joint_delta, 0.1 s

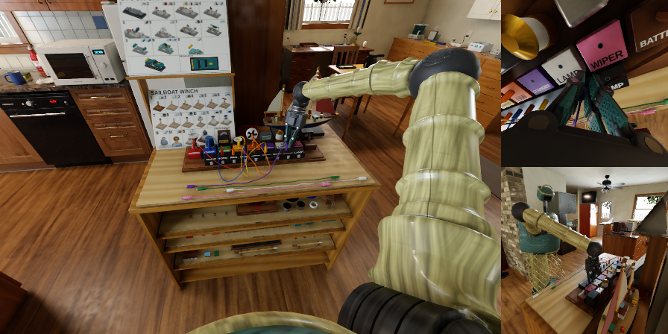R joints 131 55 22 76 -43 -73 -118, 751 -611 89, -11 25 -96, -92 -39 0, 11. Torso joints 621. Base. Head -29 39. Camera 124 -43 620, 67 -38 -64, -49 -87 0

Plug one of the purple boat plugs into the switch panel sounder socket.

R506500497504496502504489 B500500500
